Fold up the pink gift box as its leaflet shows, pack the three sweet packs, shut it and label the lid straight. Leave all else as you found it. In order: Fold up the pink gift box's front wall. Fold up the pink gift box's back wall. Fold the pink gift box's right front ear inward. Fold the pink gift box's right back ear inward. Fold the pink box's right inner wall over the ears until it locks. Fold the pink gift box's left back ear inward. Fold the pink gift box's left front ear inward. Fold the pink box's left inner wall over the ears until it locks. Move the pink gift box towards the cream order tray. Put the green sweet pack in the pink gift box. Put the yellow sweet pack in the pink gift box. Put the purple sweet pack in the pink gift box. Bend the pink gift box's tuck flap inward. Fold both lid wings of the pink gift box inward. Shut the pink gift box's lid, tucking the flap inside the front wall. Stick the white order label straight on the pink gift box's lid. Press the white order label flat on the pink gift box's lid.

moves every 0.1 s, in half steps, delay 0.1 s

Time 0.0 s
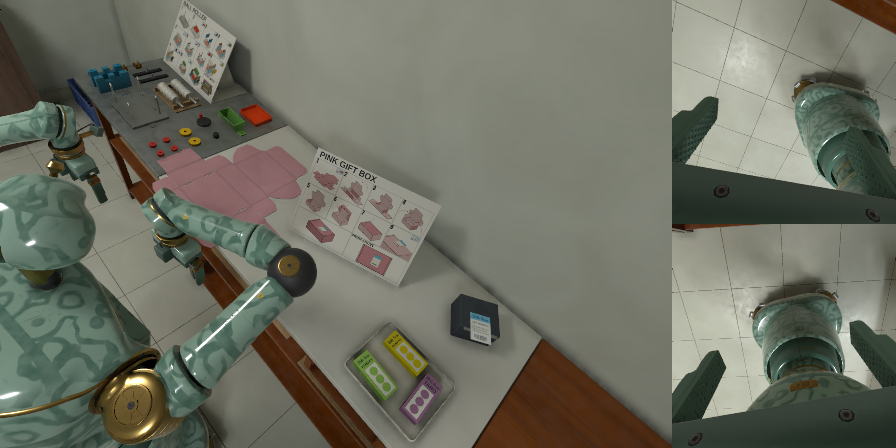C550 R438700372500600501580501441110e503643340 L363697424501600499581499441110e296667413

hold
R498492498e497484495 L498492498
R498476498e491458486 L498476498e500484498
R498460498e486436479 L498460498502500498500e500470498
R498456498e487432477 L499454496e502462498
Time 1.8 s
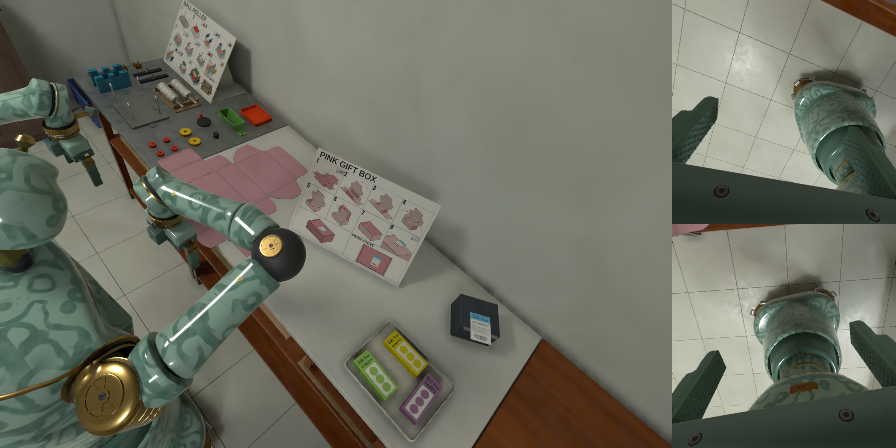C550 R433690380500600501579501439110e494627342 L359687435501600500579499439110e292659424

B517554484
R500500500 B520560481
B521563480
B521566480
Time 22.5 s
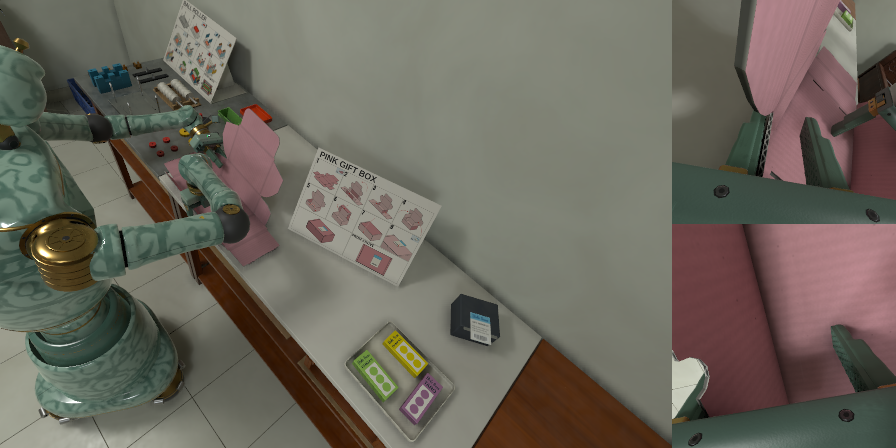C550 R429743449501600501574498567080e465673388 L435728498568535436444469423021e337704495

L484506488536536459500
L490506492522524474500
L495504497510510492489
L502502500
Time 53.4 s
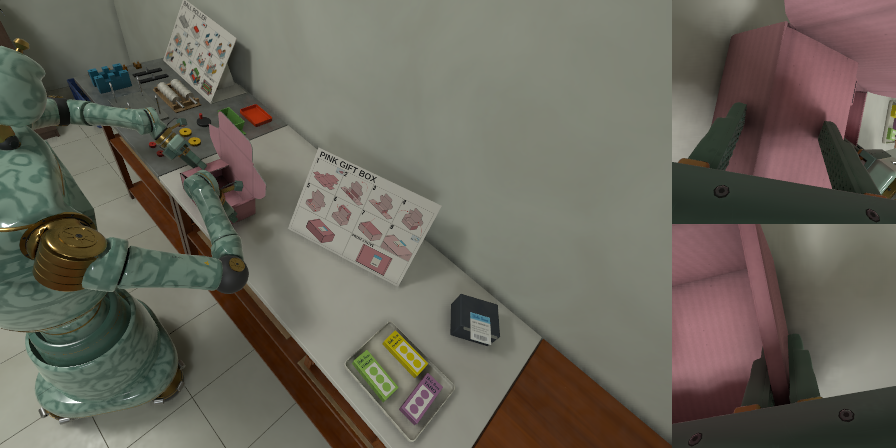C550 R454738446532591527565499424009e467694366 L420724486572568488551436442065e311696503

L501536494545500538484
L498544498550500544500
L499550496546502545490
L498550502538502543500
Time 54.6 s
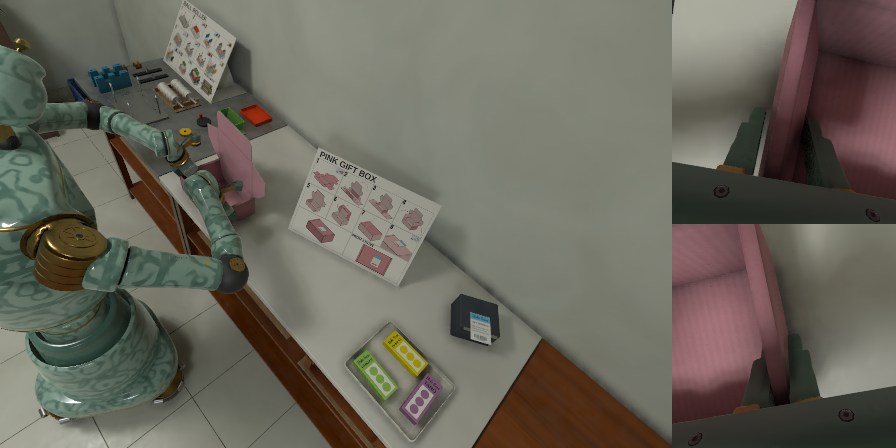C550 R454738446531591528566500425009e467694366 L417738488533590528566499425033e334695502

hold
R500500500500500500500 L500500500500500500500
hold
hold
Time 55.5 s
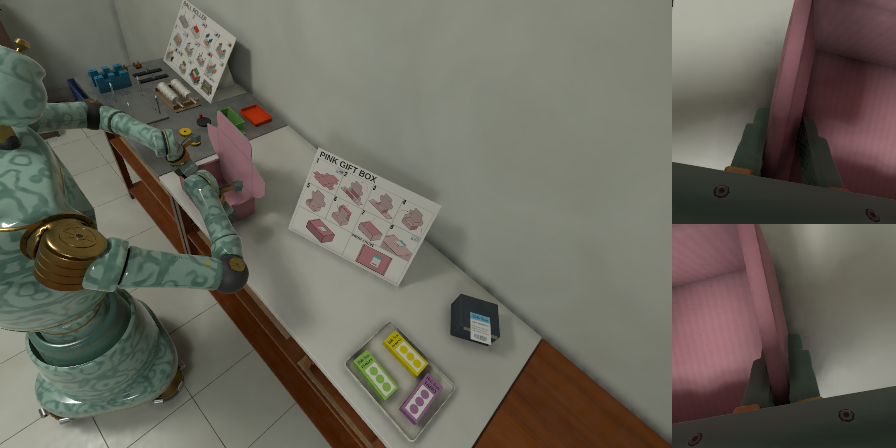C550 R453738446531591528566501425009e467694366 L417738488533591527566499425022e334694502

hold
L497502503
hold
hold
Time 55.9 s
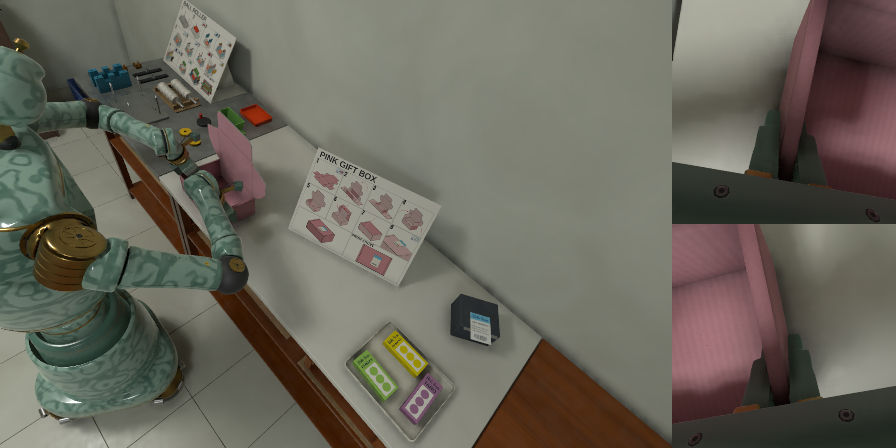C550 R454738446532591527565500424009e467694365 L417738489532591528567500425009e334694502

hold
L500516498500500500508
L500528498
L500538498
L500534500
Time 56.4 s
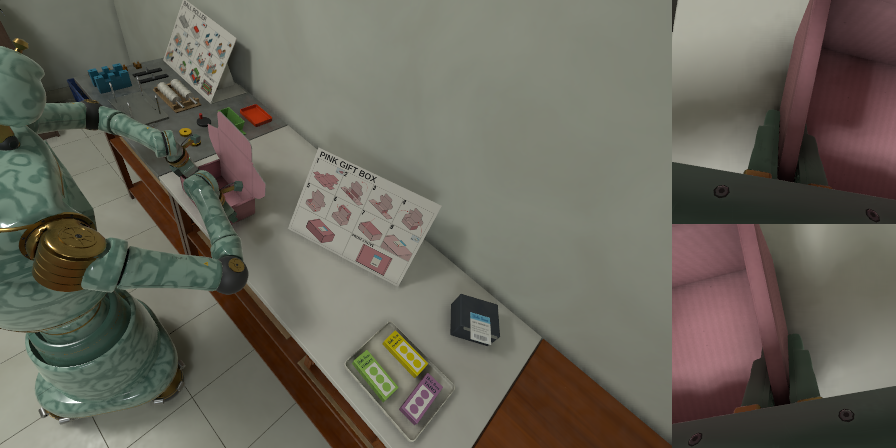C550 R454738446532591527565500424009e467694365 L417741489532591528566500425010e333696501

L500528500500500500508
L500530500
L502530500
L502530500
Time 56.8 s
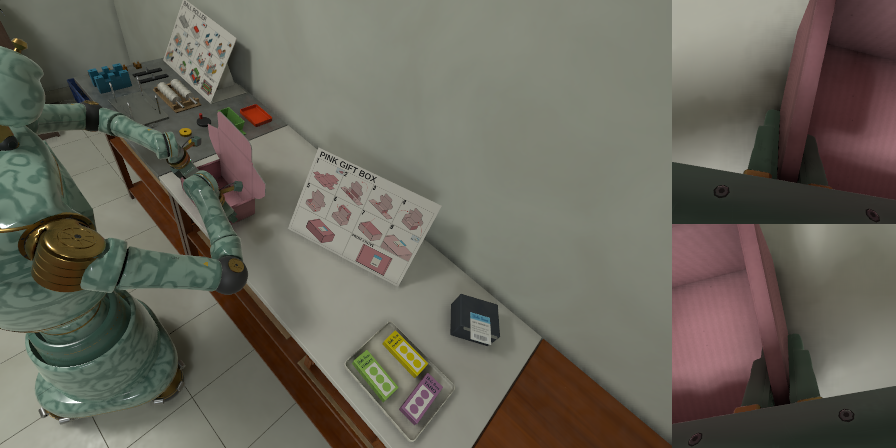C550 R454738446532591527565500424009e467694365 L416742488530592527566500425010e334696501

hold
L502530502503500497510
hold
L502528502
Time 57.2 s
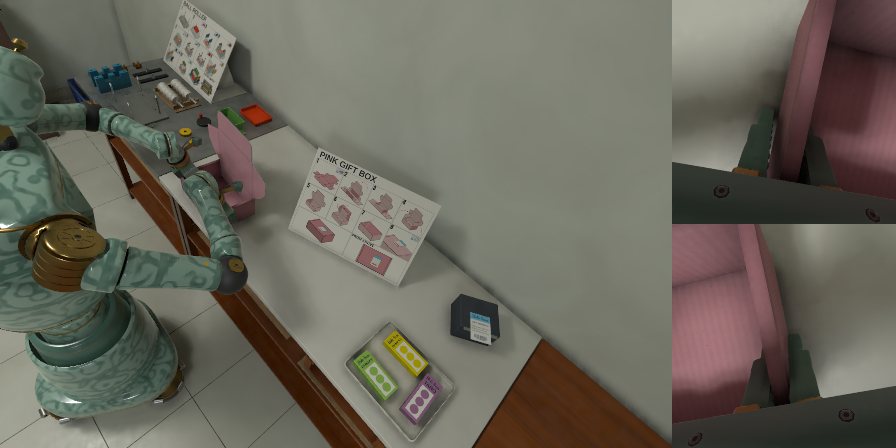C550 R454738446532591527565500424009e467694365 L416742488530592526566500425020e334696501

L503524503505500495500
L503518503505500495504
L502508502
L501496504505500495516
L502486502
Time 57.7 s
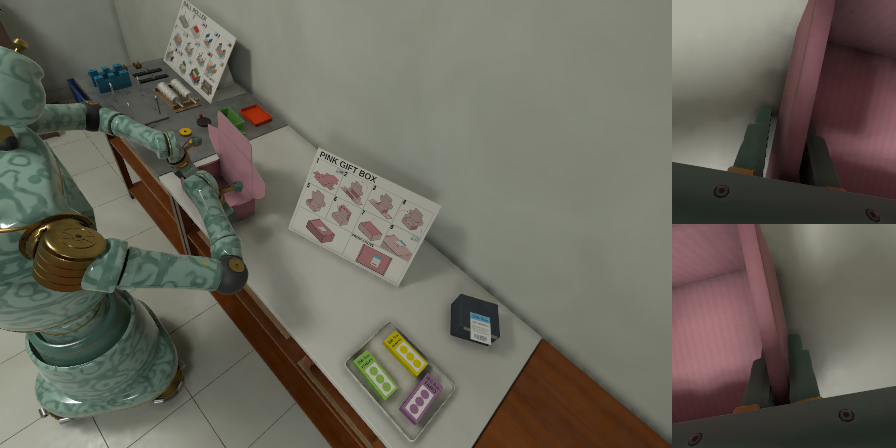C550 R454738446532591527565500424009e467694365 L416742488530592526566500425037e334696501

L502478502
L502480500
hold
hold
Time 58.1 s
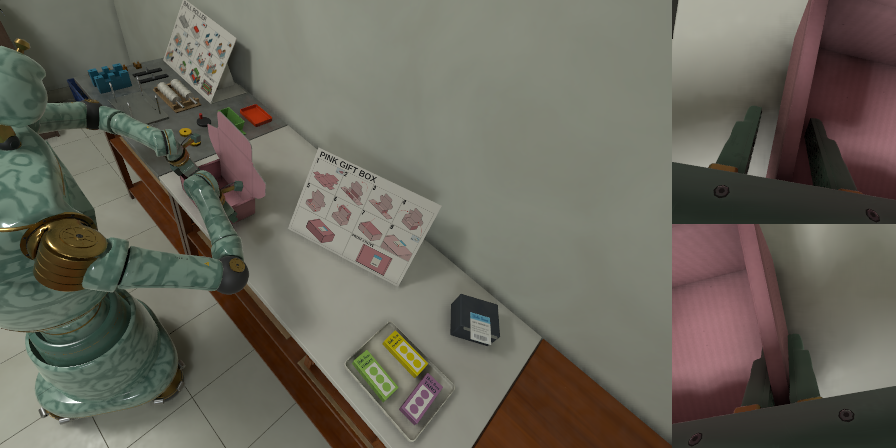C550 R454738446532591528566500424009e467694365 L417738489532591528566500425040e334695502

hold
L493462492500500500497
L486424489500500502496
L478402495497500505500
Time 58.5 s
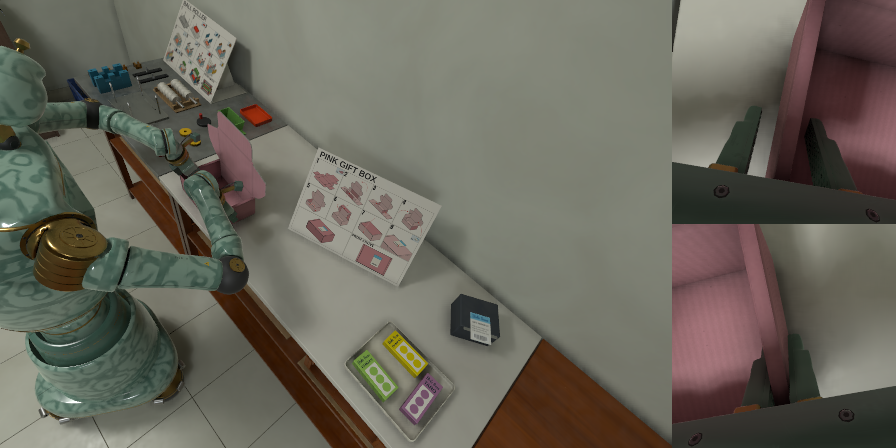C550 R454738446532591528566500424009e467694365 L416736488532591528566500425040e334694502

L472400504489496512500
L477402509473484513500
L485404513457470511500
L493404515441458510500
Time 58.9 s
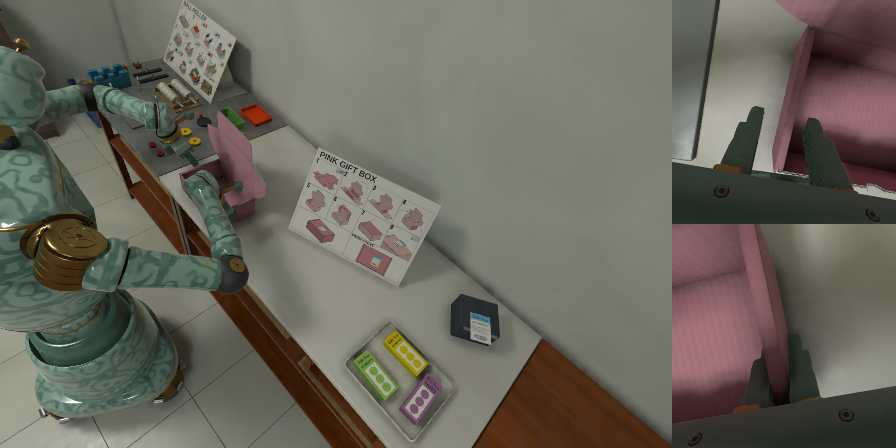C550 R454738446532591528565500424009e467694365 L412715488526594521569497428036e335680508

L499404514431448508500
L504406517425442506500
L510408519425440506500
L517412524425440506500
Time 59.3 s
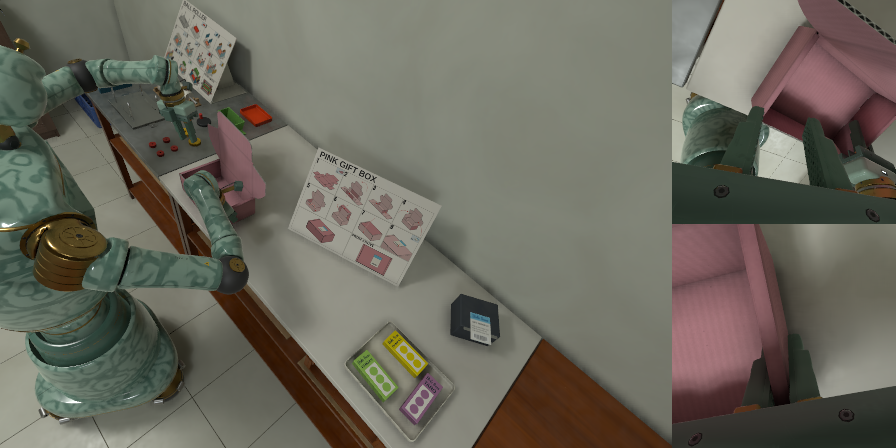C550 R454738446532591528565500424009e467694365 L412693492522595477591472471036e333663511

R498498500 L523420525427442507500
R498492500 L529432527429444505500
R500484500 L532440530434446504500
R500478500 L534452532440452503500
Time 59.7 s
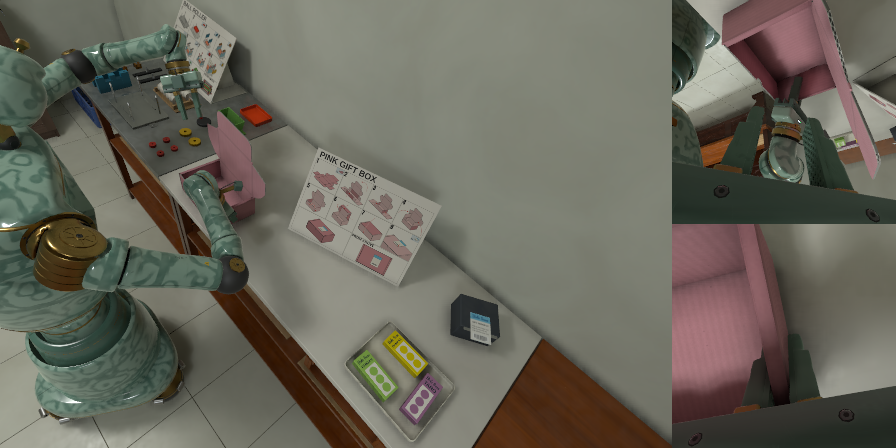C550 R454737446532591527566500424009e467694366 L417676498536574442593475526036e333660511

R500478500 L538462533444456504500
R500478500 L542470534446456503500
R500480500 L540476531453460502500e509530496
R498486500 L524486520469474501500e507526497
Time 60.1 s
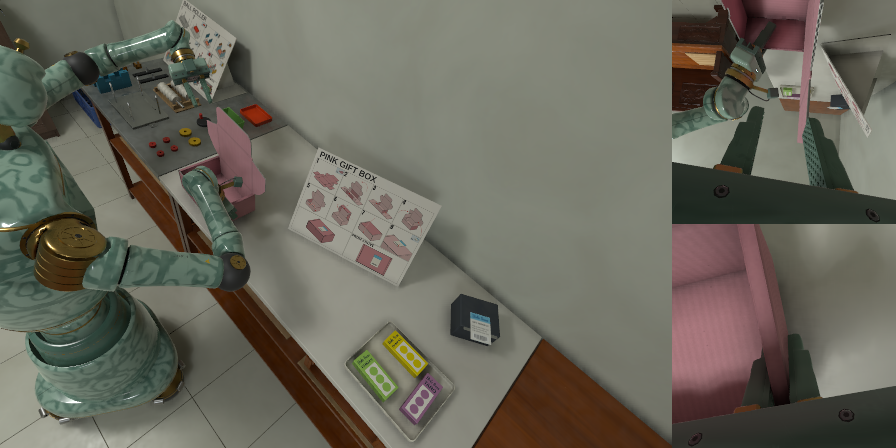C550 R454733446532591527566500424009e468691366 L425668505555549432580495560036e334663511

L509496506
hold
hold
hold
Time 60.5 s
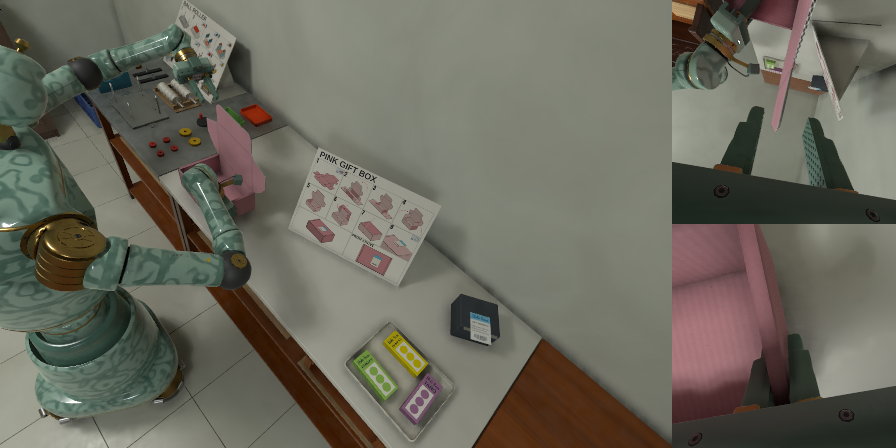C550 R454732446532591527565500424009e468691367 L427667507560542432575502566036e335665510

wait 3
L496498499
hold
hold
L500500498
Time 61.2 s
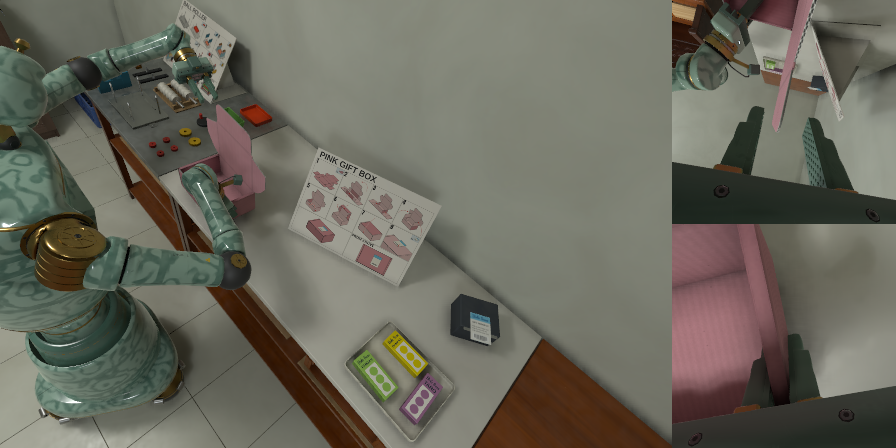C550 R454732446532591527566500424009e468691367 L427667507559543432575501566036e334665510

B500499500
B499495502
B499489504
B498482506
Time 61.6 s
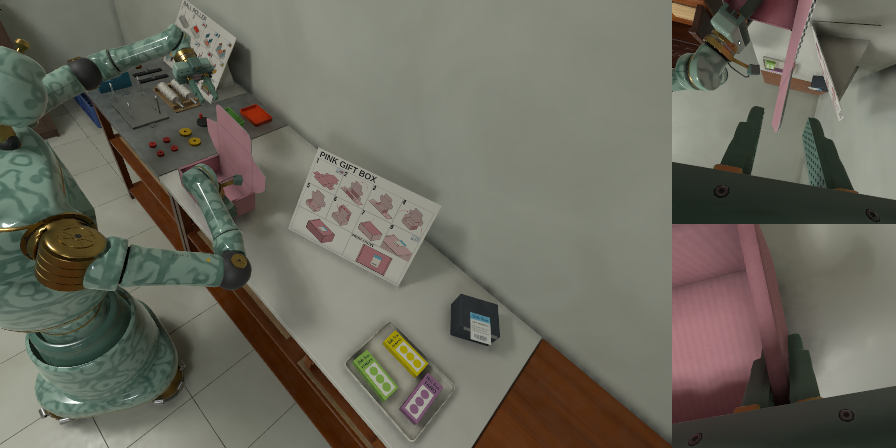C550 R454732446532591527566499425009e469691366 L427668507560542432575502566036e335665509

B497476508
B497471510
B497466512
B496460514
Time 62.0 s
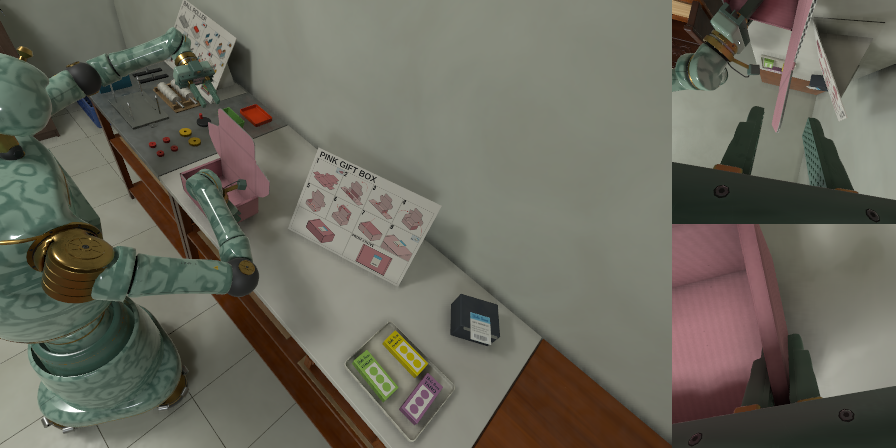C550 R459732440531591528568500426009e477691360 L431667500561543433573501568036e339665499

B495455516
B495451517
B495447519
B494443520
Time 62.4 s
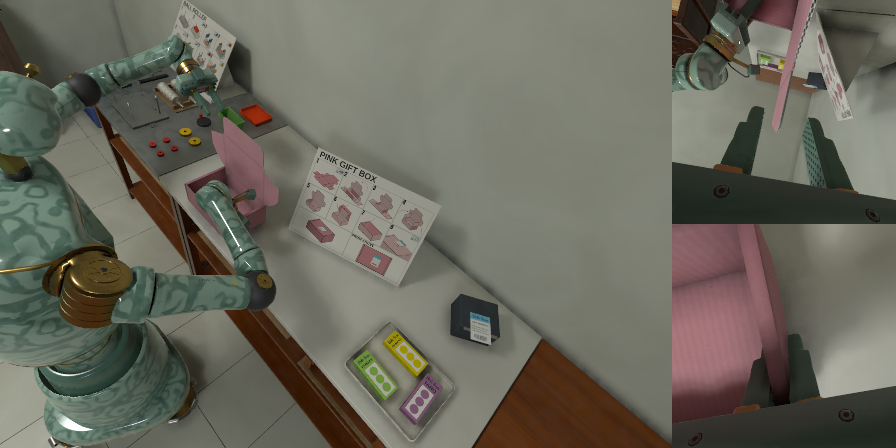C550 R468732430530591530571500430009e490691351 L437667489564543436570501572036e345665483

B494439521
B494436522
B494435523
B493434523
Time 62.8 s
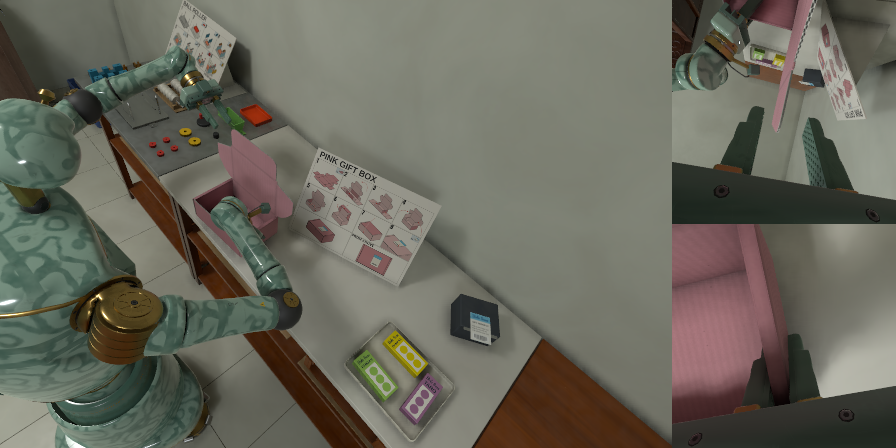C550 R480732418528591532575500434009e508691340 L446667474568543441565501576036e355665462

B493432524
B493431524
B493430524
B493431524
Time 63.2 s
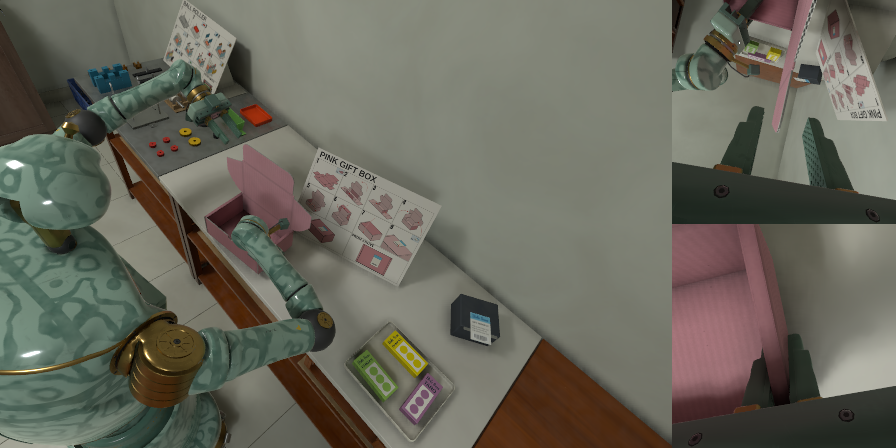C550 R495732405526591533580500440009e528691329 L456667459572543446560501580036e367665440

B494432524
B494435523
B494436522
B494438522
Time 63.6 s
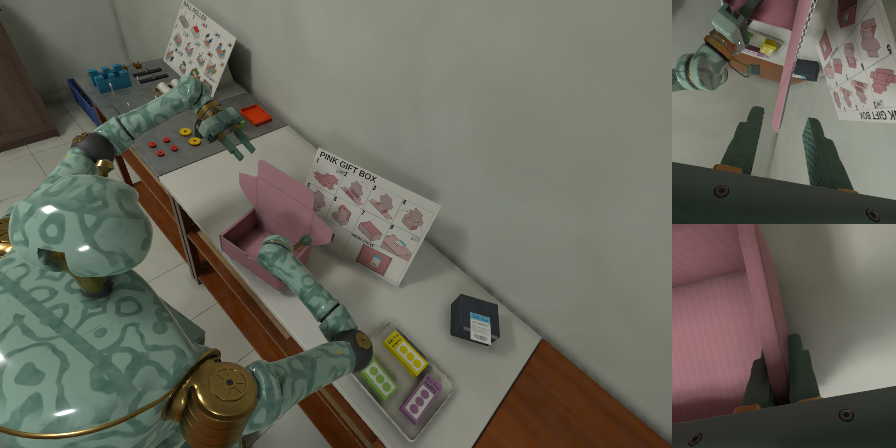C550 R510732393523591535584500445009e548691320 L468668445576542451554501584036e380665420

B494442520
B494445519
B495449518
B496454516
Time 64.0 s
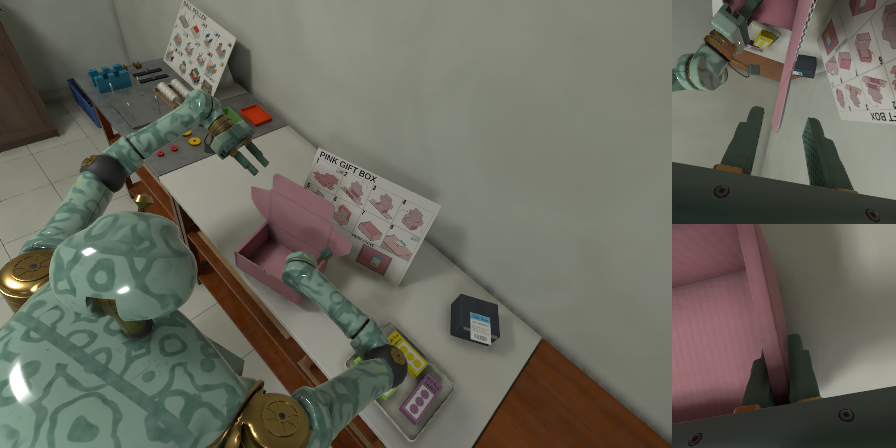C550 R524732384521591536587500450009e566691313 L479667433579543455549501587036e392665404

B496458515
B496464513
B496469511
B497474509
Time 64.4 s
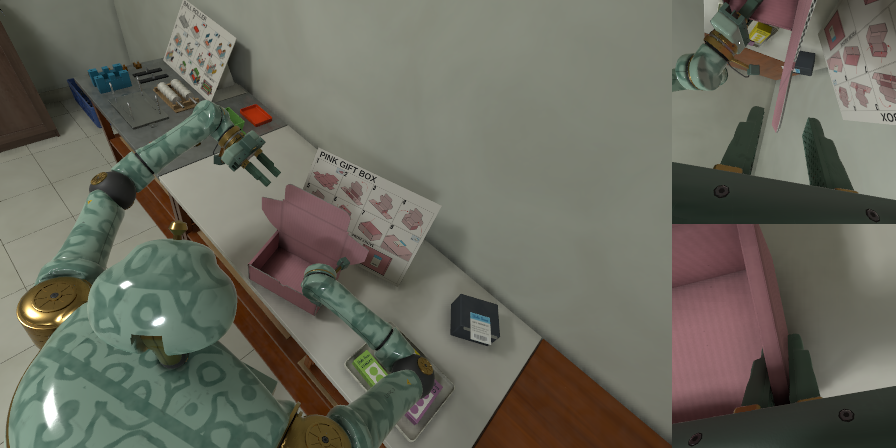C550 R534732378520591537589500454009e578691309 L487667425580543459545501589036e400665393

B498480507
B499487505
B499493503
hold
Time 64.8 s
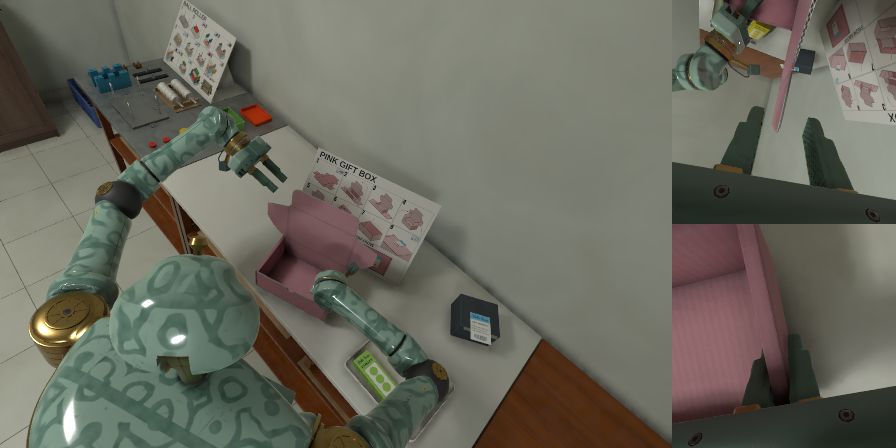C550 R539732376519591538590500456009e583691308 L491667422581543460543501590036e404665389

hold
hold
hold
hold
R508504510 L503506503
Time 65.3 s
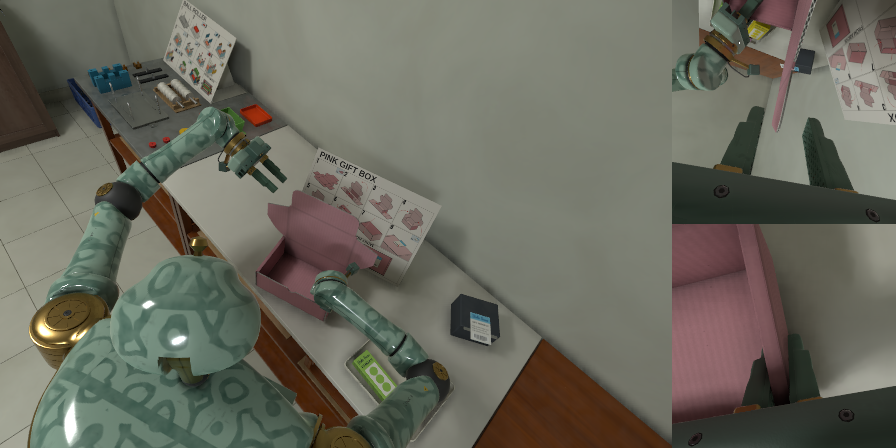C550 R539732376519591538590500456009e583691308 L490667422581543460543501590036e404665389

R518510520500498500500 L507514508500498500500
R518514520 L510520510
R513516515502498502500 L508520510
R507520508 L509518508500498500500e516518499
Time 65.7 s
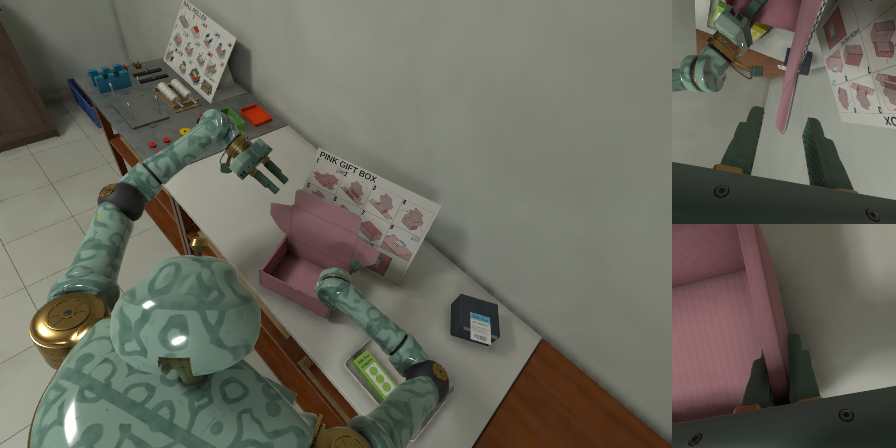C550 R542735379519591537590499457009e582692308 L492671424582543461543502590036e406666389

R504524501502498500517 L509516508e516520499
R500516498 L505510505
R498506498500500500500
R498498500 L500498500
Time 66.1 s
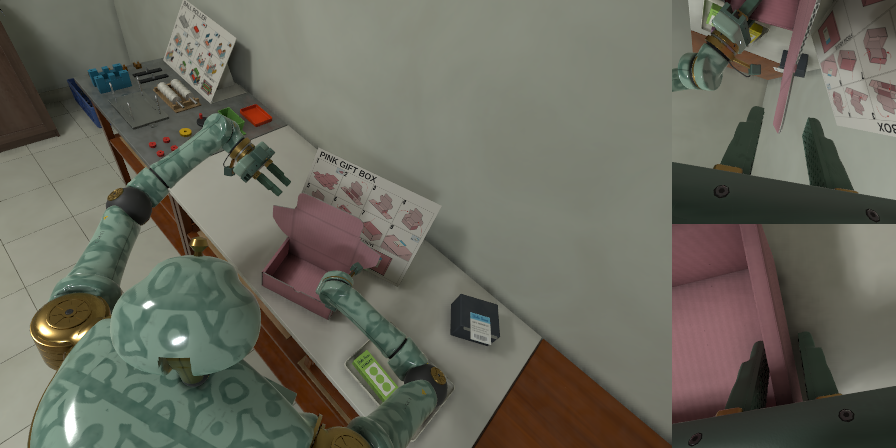C550 R542739380518591538591500458026e582694306 L493674425582543461542502591036e408669389

R498492498
R497462493
R496428489500498500504
R504404482493498503500
